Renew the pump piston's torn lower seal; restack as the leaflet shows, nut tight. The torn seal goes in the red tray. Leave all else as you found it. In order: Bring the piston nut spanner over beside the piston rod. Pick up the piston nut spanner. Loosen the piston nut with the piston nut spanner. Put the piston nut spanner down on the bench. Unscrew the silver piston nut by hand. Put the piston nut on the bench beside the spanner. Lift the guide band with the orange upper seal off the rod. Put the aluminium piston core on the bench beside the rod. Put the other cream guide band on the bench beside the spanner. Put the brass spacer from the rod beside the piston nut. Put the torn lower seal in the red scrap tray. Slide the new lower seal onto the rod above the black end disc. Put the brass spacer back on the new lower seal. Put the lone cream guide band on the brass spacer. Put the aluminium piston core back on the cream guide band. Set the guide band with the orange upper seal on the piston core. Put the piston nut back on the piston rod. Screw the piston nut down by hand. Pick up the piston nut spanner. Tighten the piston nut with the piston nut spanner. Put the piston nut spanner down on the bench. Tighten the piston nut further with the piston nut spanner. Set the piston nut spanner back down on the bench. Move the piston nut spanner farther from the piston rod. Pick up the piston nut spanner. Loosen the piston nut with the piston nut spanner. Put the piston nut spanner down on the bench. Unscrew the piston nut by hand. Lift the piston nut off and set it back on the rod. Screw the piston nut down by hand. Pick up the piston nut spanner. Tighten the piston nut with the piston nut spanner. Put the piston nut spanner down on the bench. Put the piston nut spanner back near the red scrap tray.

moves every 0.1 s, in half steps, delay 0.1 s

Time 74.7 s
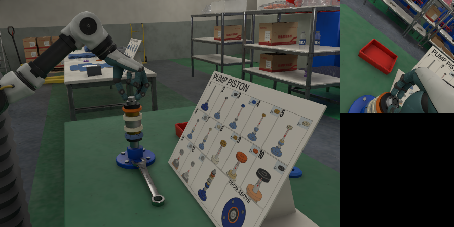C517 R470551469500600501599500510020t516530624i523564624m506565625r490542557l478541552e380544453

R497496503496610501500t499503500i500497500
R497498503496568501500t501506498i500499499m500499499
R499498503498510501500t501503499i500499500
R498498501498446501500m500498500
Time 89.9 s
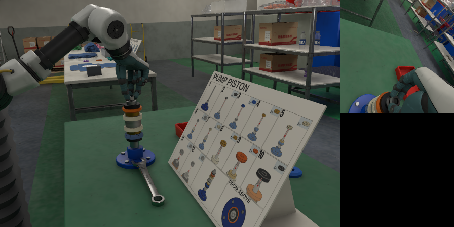C517 R470550469500600499529501596011t517534623i524559624m506561624r490541557l479541552e395532426

R500494504503460501500
R498496505502490499500
Rt496515495i499496499r499501500
Rm500493497
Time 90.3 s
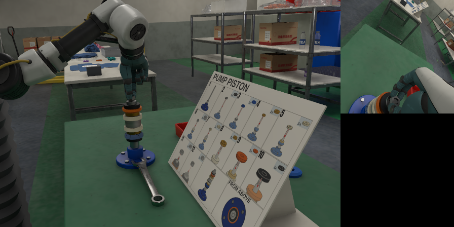C517 R470550469500600500491500600011t517534623i523559624m506561624r490542556l478542551e402527429

R500496506500504500500t498509497i500498499m500496498
R500496506500514500500t501501500i500500499m500499500r501499500
R500496504500540500500t501498500i500502500m500502500
R500496504500578500500t500498500i500504501m500504500
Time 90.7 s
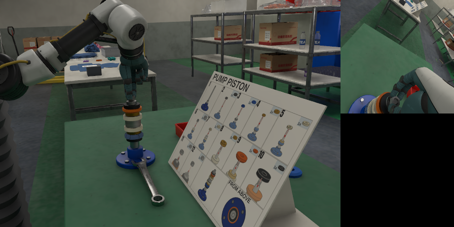C517 R470550469500600500495500600012t517533624i523559624m506562624r490542556l478542551e401528429

R499496503500606500500m500503500
R496496501500618500500m500501500
R497496503499618498500
R497496503499616498500t501501499
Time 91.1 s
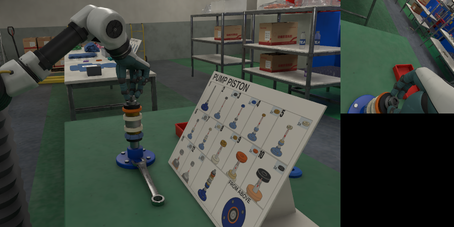C517 R470550469500600500553500585019t516529624i523563625m506565624r491542556l478542551e391535426

R498498505499612498500
R499498503498610501500
R498498501498608501500t498499501i500500501m500500501r499499506l501498506
R498498501498614501500t498498501i500498501m500497501r499499510l501497509
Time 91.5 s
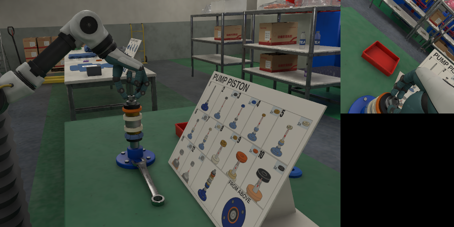C517 R470550469500600501597499525018t517530623i523563625m506565624r491542556l478542551e381543445

R496498501498618501500t499497501
R497498503496584501500t500506499i500497499m500498499r500500503l500500503
R497496503496530501500t501518495i499492497m500494497r500500498l500501498
R498498501498464501500t503526491i498487495m500489495r500500497l501500497
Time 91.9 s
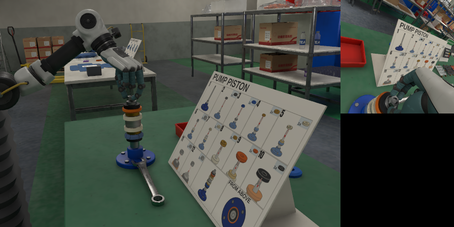C517 R470550469500600501590500456018t515529624i524561626m506563625r490540566l479539560e380542465

R497496499500414500500t502518494i498490497m500491496r500500497l501500497
R497496499500388500500t501518494m500491496r500500497l501500498
R498496501500386500500t500519493r500500497l500500498
R498496501500388500500t499516494i499492497m500493497r500500497l500500498
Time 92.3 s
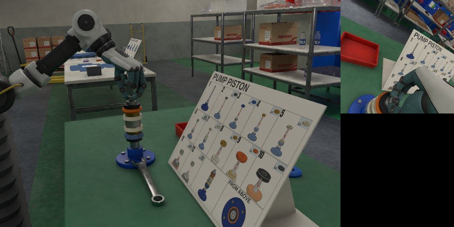C517 R470550469500600500600500497011t517534623i523559625m506561624r490540562l479539556e380544455

R499496503500390500500t499514496i499493498m500494498r500501497l500500498
R499496503502388499500t499512496i499494498m500495498r500501497l500501498
R499498503502382499500t498510496i499495498m500496498l500501498
R499498503503378501500t498509497i499497499m500497499r500501498l500501498
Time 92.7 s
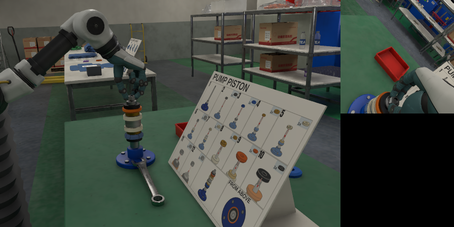C517 R470550469500600499576501565011t516533624i524559625m506561624r490541558l479540553e386539431

R499498503501374502500t498507498
R499496503503384501500t499506498i500498499m500498499
R500496504503434501500t500502500i500499500m500499500r500500501l500500501
R500496504502494499500t500499500i500501500m500501500r500499501
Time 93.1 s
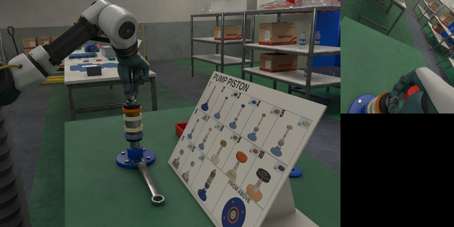C517 R470550469500600499506501600012t516533624i523559625m506561625r490542556l478541551e399529428

R499496503500558500500t500498500i500503500m500504500
R496496501500600500500t499498500i500504500
R496496501500618500500
R497496503501620497500t500500499
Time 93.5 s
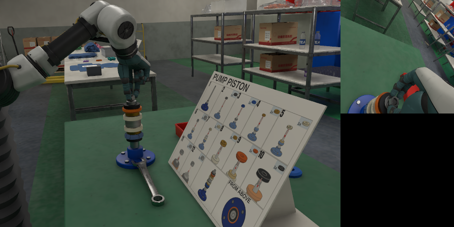C517 R470550469499600499530501595019t516530624i524562625m506565625r490541558l478541552e395532425

R497496503499616498500t500499500i500503500r500500503l501499502
R497498503499612498500m500501500
R499498503498610501500r500500504l501498503
R499498503498608501500t499499500i500501500r500499504
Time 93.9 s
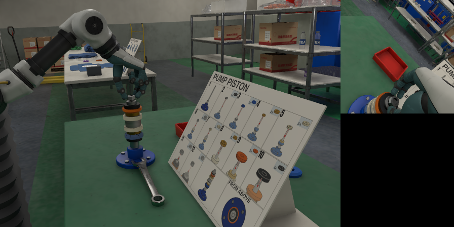C517 R470550469500600501592499539022t516528624i524566625m506566625r490541560l479540554e382543443

R499498503498612501500t499504500i500496500m500496500r500500505l500500505
R497498503498616501500
R497498503498596501500i500496500
R498496505498546501500i499500500m500501500
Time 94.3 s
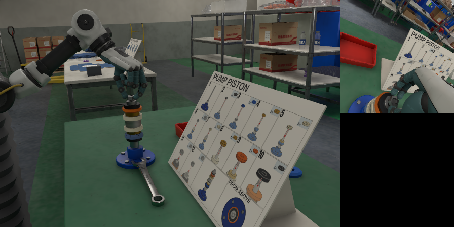C517 R470550469500600501597500474018t514530624i524563625m506563625r490540565l479539559e380543461

R499498503498488501500t502513496i499495498m500496498r500500498l500500498
R498498501498440501500t503519493i499492497m499492497r500500497l501500497
R497498499498412501500t502513496i500495498m499495498
R498496501500400500500t500514495i499495499m500495498r500500497l501501497
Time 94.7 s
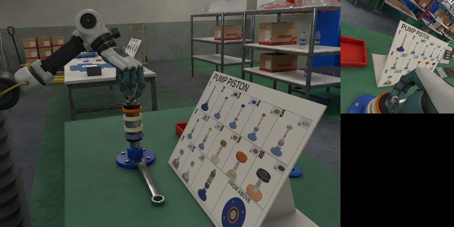C517 R470550470500600500595500469012t516534623i523560624m506562624r490541564l479539558e380543463

R500496500500398500500t499517494i499494498m500493497
R500498500500396500500t499519493i499493498r499500497l500500498
R499498503500398500500t499521492i499492497m500492497r499500497l500500498
R499498503500398500500t499523491i498490497m500490497l500500498
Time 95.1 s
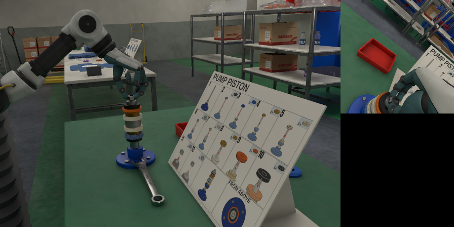C517 R470550469500600500594500534011t517534623i523560624m506561624r490541561l479540555e382543442

R501498502501398502500t499521492i498491497r500501497l500501498
R501498502501398502500t500520493i499492498m499491497l500501498
R501498502503416501500t499517494i499494498m499492497
R501498502503450501500t499515495i499495498m500494497r500501499l500501499
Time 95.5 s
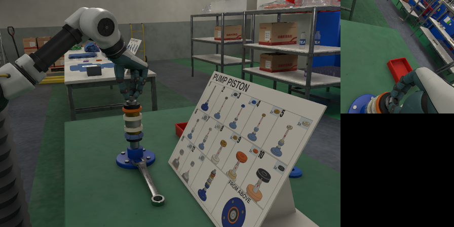C517 R470550469500600499546501589011t516534624i523559624m506561625r490541557l478541552e393533425

R500498504502482499500t498512496i499497499m500495498
R500498504t498510496m500496498r500501499
Rt498510497i500498500m500496499r500501499
Rt498508498m500497499
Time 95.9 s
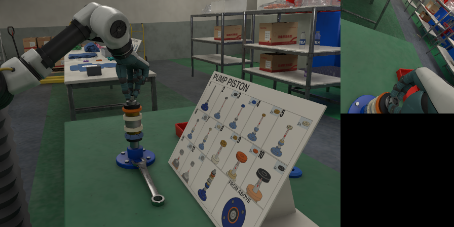C517 R470550469500600500533500594012t516533624i523559624m506561624r490542556l478542551e394532425

R501498504501508502500t499503500i500499500m500499500
R499498503501520502500t500499500i500501500m500501500r500499500
R499498503500548500500t500498500i500503500m500503500
R499498503500576500500t500497500i500504500m500504500
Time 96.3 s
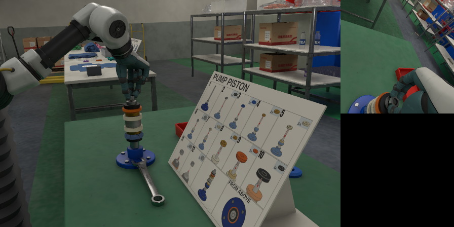C517 R470549469500600500538500592014t515531624i524559625m506562625r490542556l478542551e394533424

R499498503500596500500t500498500
R497496503499598498500m500501500
R497496503497600499500t500499500i500502500m500501500r500500503l500500502
R497496503498600501500t500498500i500503500r500499503l501498505
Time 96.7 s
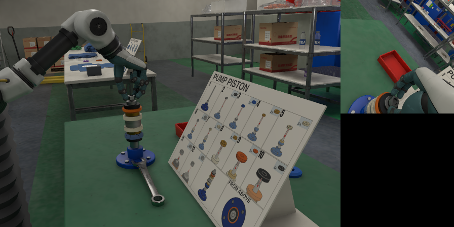C517 R470550469500600501582499557020t515529624i524563625m506565625r490542556l478542551e385540433

R499498503498602501500r500499507l500499503
R498498501498602501500t500505500i500497500m500496500r500499508l501498506
R499498503498600501500t500505500
R497498503498596501500m500496500
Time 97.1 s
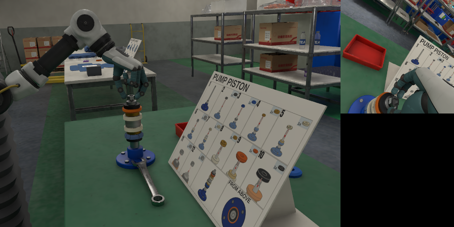C517 R470549469500600501600500494021t515528624i524565625m506565625r490540563l478540556e380544455

Rt500503499i500499500m500499500
R497496503498508501500t502515495i499495498m500495497r500500498l500500498
R498498501498450501500t503524490i498489496m499490495r500500497
R498498501498406501500t503521492i498490497r500500497l501500497
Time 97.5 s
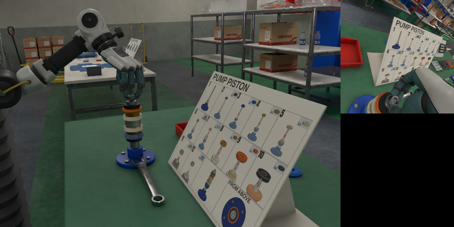C517 R470550469500600500589500455014t514533624i524562625m506562625r490540566l479539559e380542466

R498496501500388500500t502517494i499493497m500493497r500500497
R501496502500384500500t502519493i499491497m500492497r500500497l501501498
R501496502500388500500t503521492i499490497r500500497l500500498
R500496504500390500500t503523491i498488496m500490496r500500497l500500498
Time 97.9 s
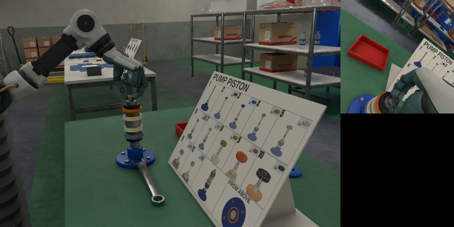C517 R470550469500600499596500529012t515534623i523562624m506561624r490540561l479540555e383542441

R500496504503388501500t502522492i498489497m500492497r500500497l500500498
R500496504503382501500t501521492i498490497l500501498
R497498503503376501500t502519493i499491497m500493497r500501498
R498498505503376501500t502517494i499492497m500494497l500501499
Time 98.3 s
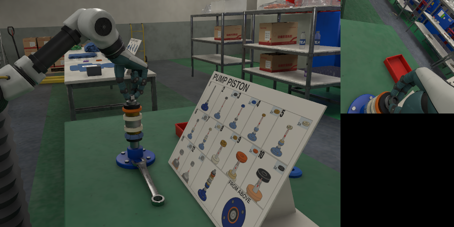C517 R470550469500600499558501581012t515534623i523561625m506560624r491540558l479540553e390536427

R498496505503392501500t502515495i499493498m500495498l500501499
R498496505503434501500t502514495r499501499
R496496506502474499500i499494498l500501499
Rt501514496m500496499r499501499
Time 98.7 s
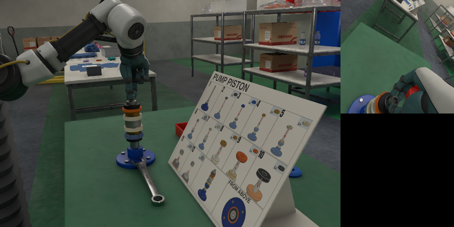C517 R470550469500600500493500600012t515533624i524561625m506560624r490541557l479541551e402527429

R495496504t501515495r500501499
hold
hold
R497494503t502514496i499495499r500501500
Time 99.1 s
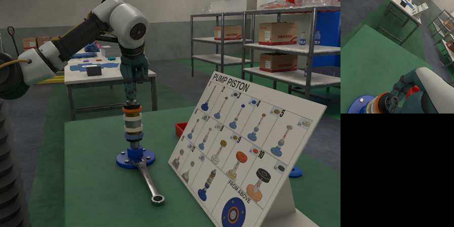C517 R470549469500600501491499600013t514533624i523561624m506560624r490542556l478542551e402527430

R497486503i499496499
R497480503m500497498
R497478503t502513496i499495498
R496480501t502508498i499496499m500497499
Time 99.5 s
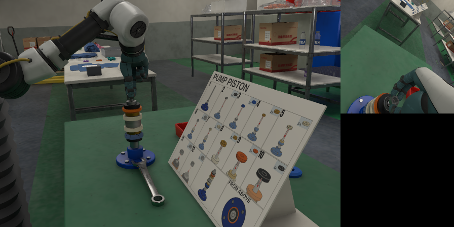C517 R470548469500600501491499600013t514534624i523562625m506561625r490543556l478542551e403527429

R498486501t502506498
R498492501
Rt500507498
hold
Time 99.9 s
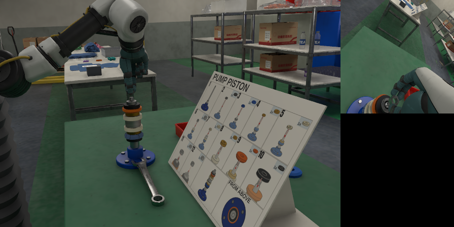C517 R470546469500600501491499600013t515533624i523562625m506561625r490543556l478542551e403526429

hold
hold
hold
R496496500
hold
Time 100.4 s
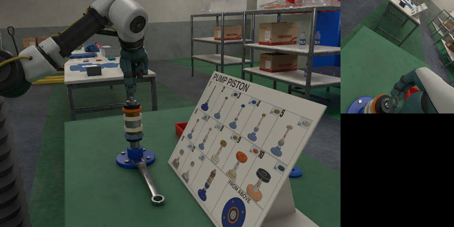C517 R470546469500600501492499600013t515533624i523562625m506561625r490543556l478542551e403526429

hold
hold
R492492497498502501500
R485490489498506501500
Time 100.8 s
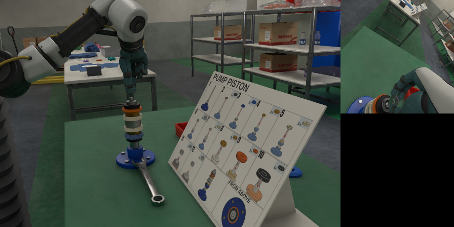C517 R470546469500600501492499600013t515533624i523562625m506561625r490543556l478542551e403526429

R467492466500520500500
R451502446502534499500
R442524428500544500500
R446546427500544500500t501509497i500494498m500496498
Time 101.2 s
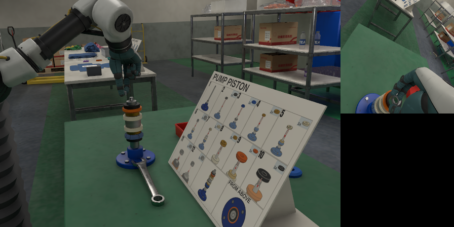C517 R462547460500600500511500599013t515533624i523562625m506561625r490543556l478542551e393525408

R461574434500532500500t501510497
R478592444502516499500t501507499i499496499m500497499
R492606452t501507498
R499608453m500498499
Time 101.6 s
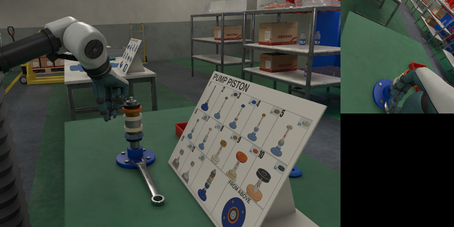C517 R457561449500600501526499597013t515533624i524562625m506561625r490543556l478542551e382521394

R500610455
R498608458
R497604469t501509498i499494498m500496499
R497592482t501510497m500495498
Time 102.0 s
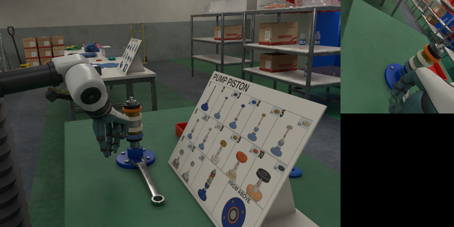C517 R457583440500600501526499597013t515534624i523562625m506562625r490543556l478542551e377525395

R497574493t501511497i499493498
R497554499t501508497i500495498m500497498
R501530502t500503500i500498500m500499500
R501512502t500499500i500501500m500501500
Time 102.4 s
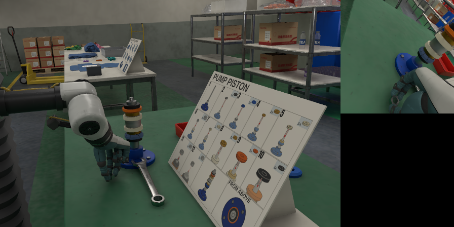C517 R457597438500600501526499597013t515533624i524562625m506561624r490543556l478542551e376531402

Rt500497500i499504500m500503500
R498498501t500495500i499505500m500505500
Rt500492500i500507500m500507500r500498503l500498504
Rt500494500i501504500r500497504l500499503
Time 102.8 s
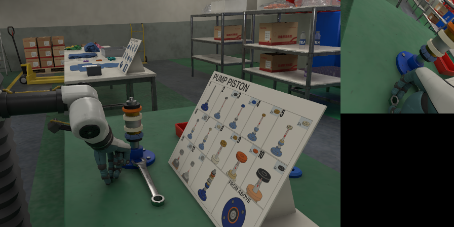C517 R457598438500600501526499597022t515529624i523567625m506566625r490543556l478542551e376532404

Rt500495500r500498507l501498506
Rt501497500l501499504
Rt501499500r500500504l500500503
Rr500500502l500500502
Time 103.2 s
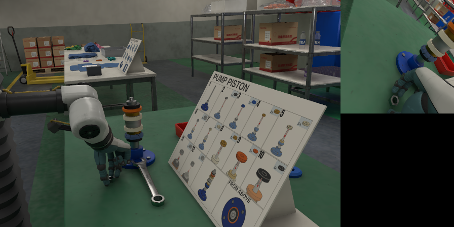C517 R457598438500600501526499597031t515523624i524570625m506570625r490540564l479539557e376532404

Rr500500502
R501498502t500501501m500500501
Rl500500501
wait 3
R499492503
R499482503500502500500t499501499
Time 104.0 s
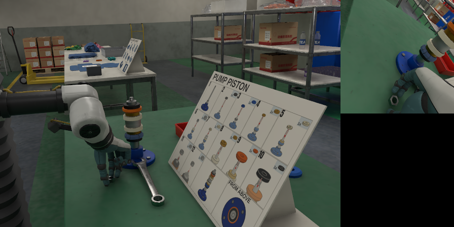C517 R457598438500600501526499597031t516524625i524570625m506570626r490540566l478539560e377532404

R502458506499506498500
R506434509497512499500t500495500i500505500m500505500
R512408515496526500500t500482500i500517500m500517500
R520390522491540499500t500480500i500519500m500519500
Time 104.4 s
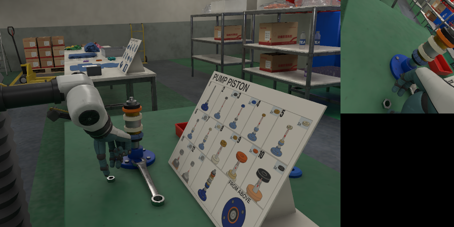C517 R458589439501600499531500595036t515522624i524573625m506573626r490540566l478539560e375530400

R526380528489552500500
R528378534489558500500
R532380537490562502500
R534386543493564505500
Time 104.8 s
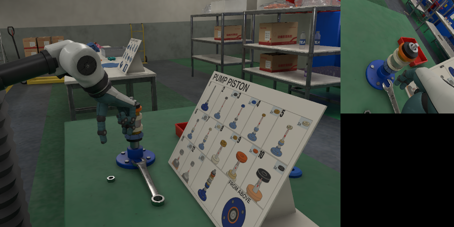C517 R463567443500600493561506579070t515504624i524590625m506590626r490540566l478539560e376527396

R537398552500566506500
R538416565506568504500
R529444579511566500500
R515472589510558494500
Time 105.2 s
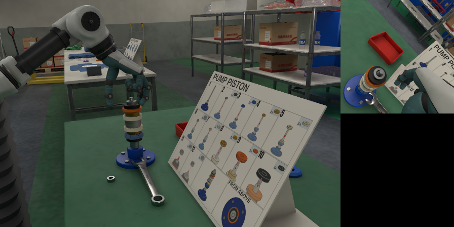C517 R470548454494600495589508545071t515504624i524590625m506590626r490540566l478539560e385534415

R500510582507542491500
R489540565503528490500
R489564539502514493500
R493568516
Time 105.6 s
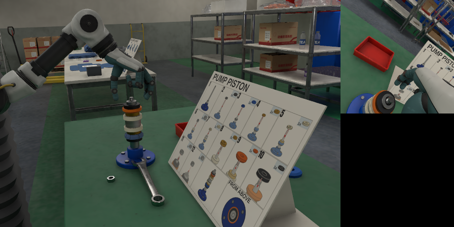C517 R470551468499600502598501519071t515504624i524590625m506590626r490540566l478539560e383543442

R497560503
R498546501
R499528503
R497514503t500506500i500494500m500495500
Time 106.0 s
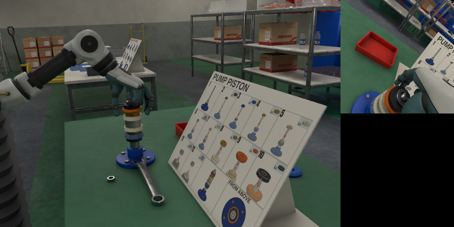C517 R470563469500600502598500519071t515504624i524590625m506590626r490540566l478539560e375546445

R497504503
Rt500506500i500495500m500495500
Rt500505500i500495500m500495500
Rt500505500i500495500m500495500
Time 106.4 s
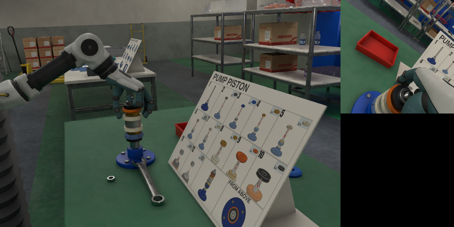C517 R470564469500600502598500519059t515510624i524584625m506584626r490540566l478539560e375546445

Rt500504500i500495500m500495500
Rt500504500i500495500m500494500
Rt500504500i500499500m500494500
Ri499498500m500498499
Rt501514498i499493499m500494498r500500498l501500498
Rt502524495i499488498m500489496r500500497
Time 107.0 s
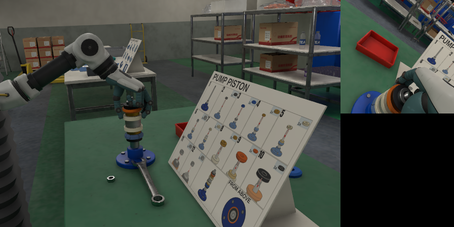C517 R470564469500600502598500519050t515514624i524579625m506579626r490540566l478539560e375546445

Rt502526495i499487498m500487497r500500497l501500497
Rt502526495i499486498m499486497r500500497
R498494501r500500497l501500498
R498490501r500500497l500500498
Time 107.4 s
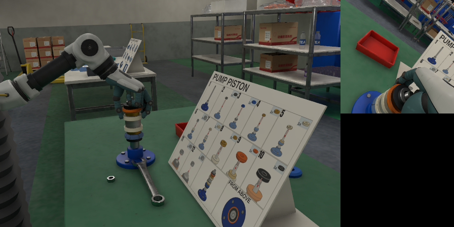C517 R470564469500600502598500519046t515516624i524577625m506578625r490540562l479539556e375546445

R498476501m500486496r500500497l500500498
R498458501
R499436503t501526494r500501498l500501498
R499426503
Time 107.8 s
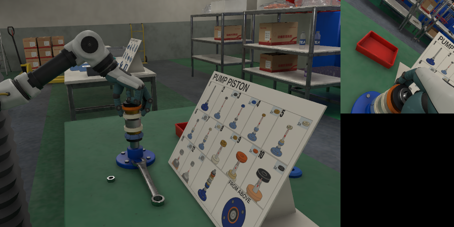C517 R470561469499600502598500519046t515516624i524577625m506578625r490540559l479539554e376546445

R498422501
R498428501r499501498l500501498
R498444501
R498462501
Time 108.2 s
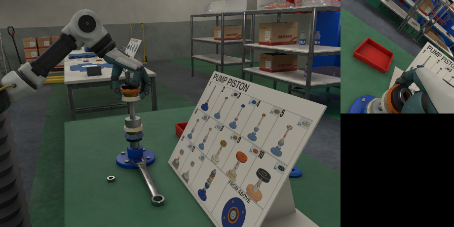C517 R470548469500600502598500519046t515516624i524577625m506578625r490541557l479541552e382543446

R496480501r500502499l500501500
hold
hold
hold
